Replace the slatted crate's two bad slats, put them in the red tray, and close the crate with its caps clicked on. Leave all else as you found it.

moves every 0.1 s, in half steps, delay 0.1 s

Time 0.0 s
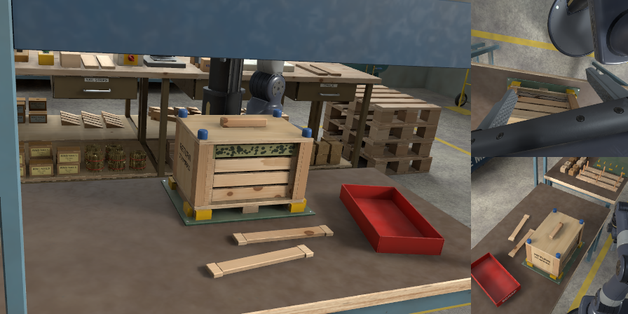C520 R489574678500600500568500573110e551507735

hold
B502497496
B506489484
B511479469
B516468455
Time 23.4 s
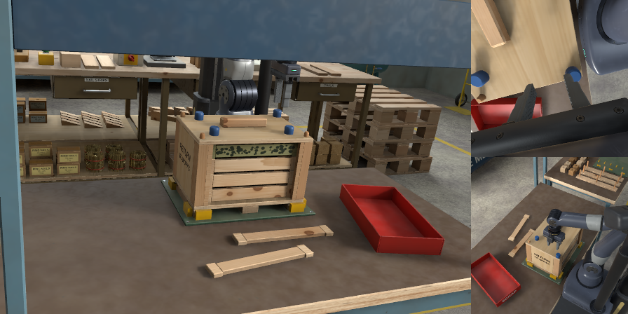C520 R547592632500600499465501594046e499511701

R496498531
R498500512502498502500
R500500500
hold
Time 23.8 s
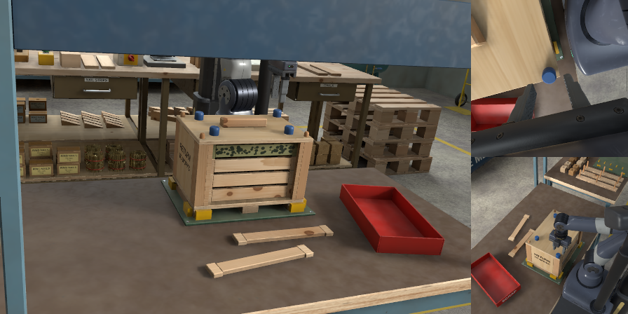C520 R546591638500600500464500593046e496512702

hold
hold
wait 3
R500510500
R500524500
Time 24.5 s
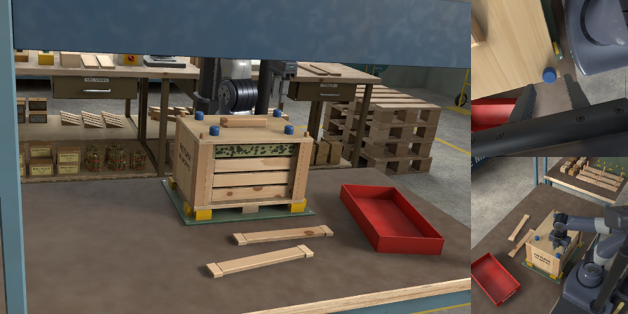C520 R547592638500600500464500593046e496512702

R500540500
R502548500
R502542500
R500530500
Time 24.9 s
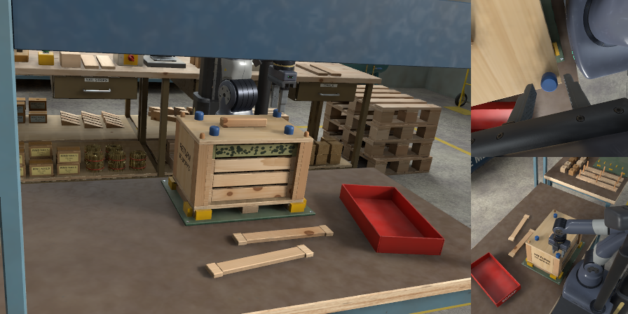C520 R547601638500600500464500593046e498511699

R498516498
hold
hold
R500498500500500500468
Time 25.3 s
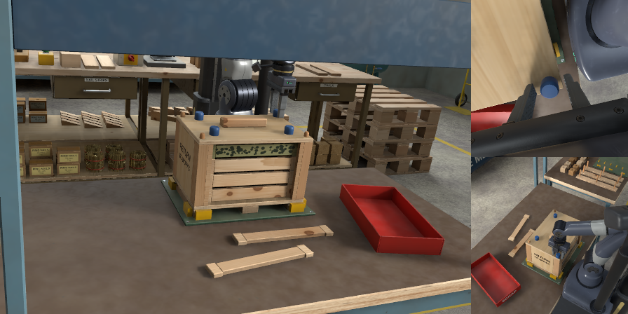C520 R547603638500600500464500593046e499511698

hold
hold
hold
hold
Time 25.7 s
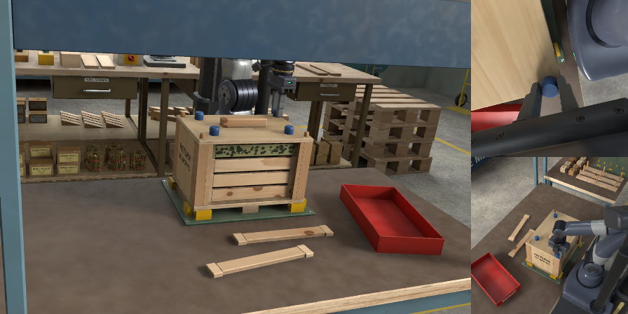C520 R547603638500600500464500593026e499511698

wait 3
R503498504
R505492505
R505472507
R503454506
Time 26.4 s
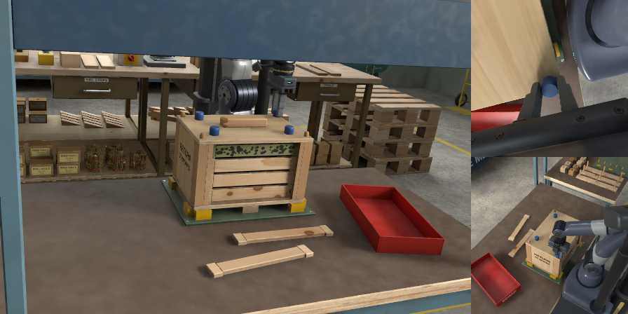C520 R547602638499600500464500593026e498511699

R503466504
hold
hold
hold
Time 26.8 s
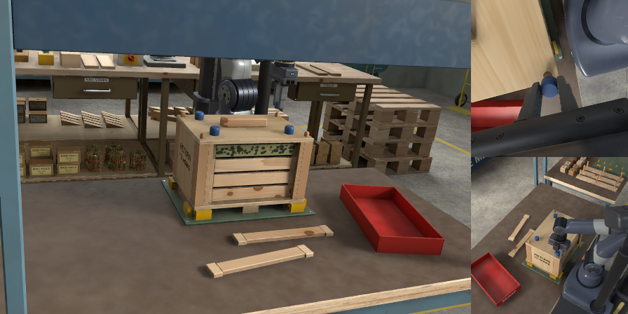C520 R548597639500600500464500593026e497512701

R492498489
R483498478
R471500462
R463504450
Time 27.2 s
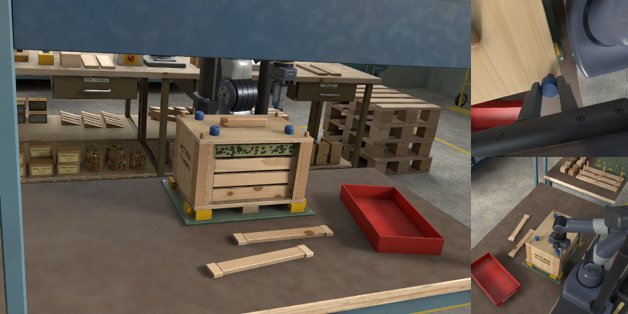C520 R545597636500600500464500593026e500511701

R468516458
R478526473
R488528485
R495526495
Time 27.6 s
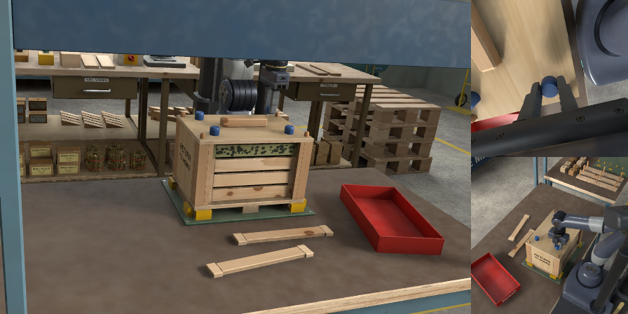C520 R539600628500600500464500593026e506509697

R500514500
hold
hold
hold
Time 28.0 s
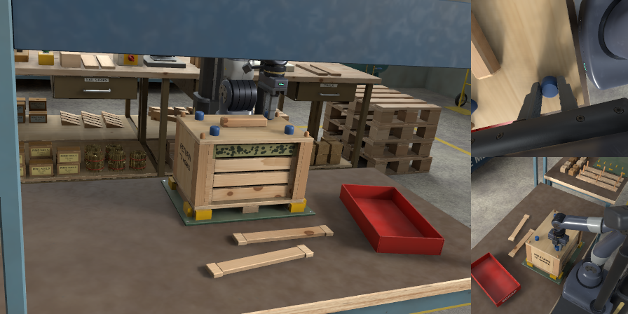C520 R539603628500600500464500593026e506509697

R498500500500500498511
hold
hold
R500500498
R500494498500500500509
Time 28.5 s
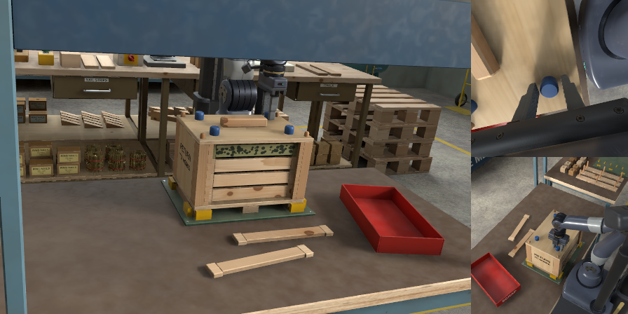C520 R539603628500600500464500593037e506509697

R500482498
R496462497
R491442491
R480442474
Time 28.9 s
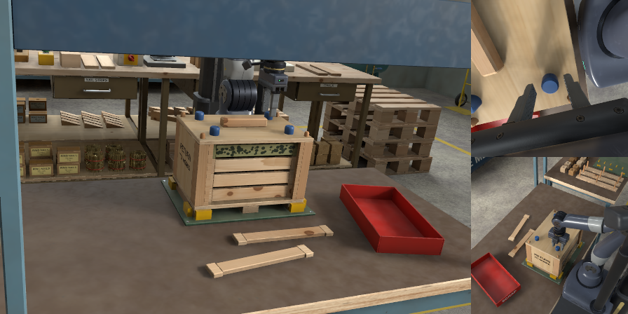C520 R539597627501600500464500593046e505510700

R463456450
R449472434
R444480427
R443484425
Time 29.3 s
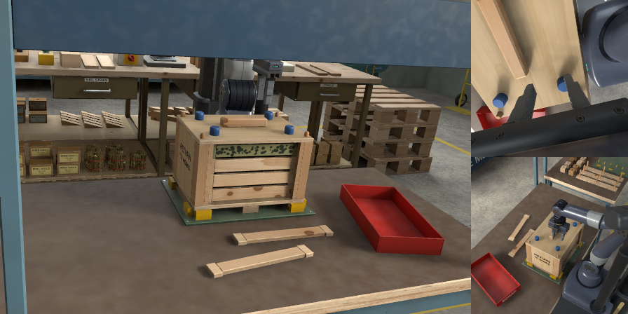C520 R531588616501600500464500593046e512508694

R446488429
R456492441
R468494460
R483496480
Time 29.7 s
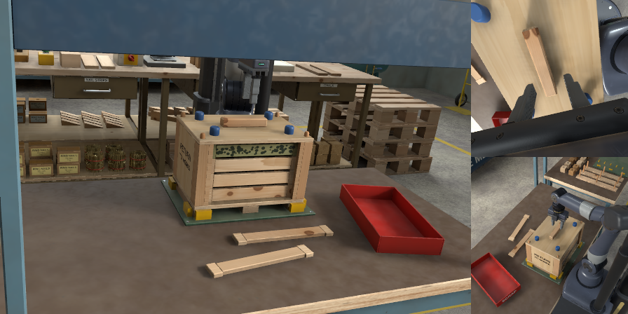C520 R520586602501600500464500593046e515507683

hold
hold
R500500500
hold
R500506500
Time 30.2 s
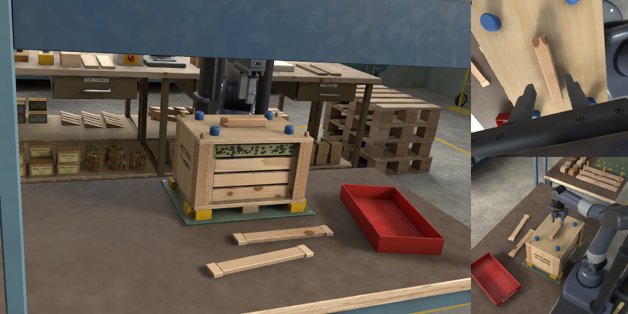C520 R519586600500600500464500593046e515507682

R500514500
R500528500
R500544500
R500554500
